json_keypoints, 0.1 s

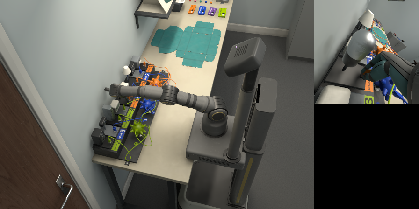R 586 -76 107, 15 -4 -99, -36 -93 -1, 0, tips 2 31 104, 15 42 105, 5 38 51. Base. Camera -10 1020 1491, 23 -60 -77, -96 -28 -7
{"arm": {"points": [568.1, -70.7, 225.8, 589.3, -66.7, 107.3, 582.2, -85.4, 107.1], "thumb": [2.1, 31.1, 103.8], "index": [14.8, 42.4, 105.2], "middle": [5.1, 38.2, 51.1]}, "base": [0.0, 0.0, 0.000]}

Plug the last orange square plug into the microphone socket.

{"arm": {"points": [567.8, -70.7, 222.7, 588.6, -66.9, 104.2, 581.5, -85.5, 104.0], "thumb": [16.1, 65.1, 86.8], "index": [20.4, 13.1, 86.5], "middle": [5.0, 37.6, 53.2]}}
